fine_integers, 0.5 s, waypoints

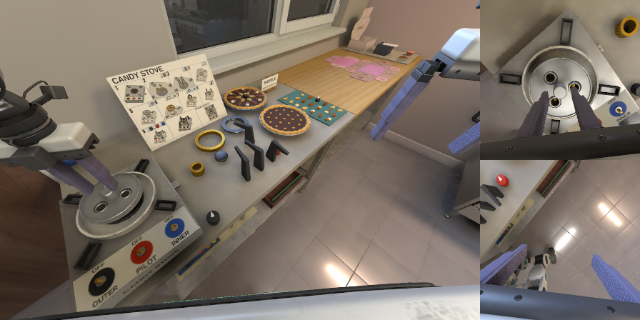R 360 -370 282, 0 0 -100, -34 -94 0, 128. L 377 320 157, 0 0 -100, 12 -99 0, 44. Base. Camera 148 -5 494, 65 -5 -76, -7 -100 0
36030,-37008,28195,-30932,5397,-31,12800,37747,31995,15739,-31347,-1928,-54,4376,0,0,0

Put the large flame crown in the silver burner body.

36045,-37025,28185,-30931,5396,-32,12800,37660,31998,19816,-31357,-1930,-18,4376,0,-2,-3
